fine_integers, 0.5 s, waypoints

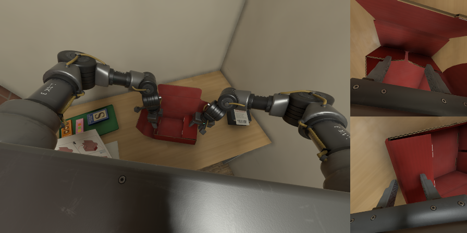R 461 -62 868, 4 32 -95, 0 95 32, 50. L 466 167 872, 0 0 -100, 100 0 0, 75. Base. Head 8 60. Camera 114 8 1564, 49 7 -87, 14 -99 0
46053,-6239,86798,97,30595,5044,5050,46613,16737,87176,22235,22138,44,7511,0,0,0,1359,10527

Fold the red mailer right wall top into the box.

47254,-6374,83476,122,29902,1264,5046,46303,16810,86391,22249,22157,-11,7556,3,0,-4,1365,10526
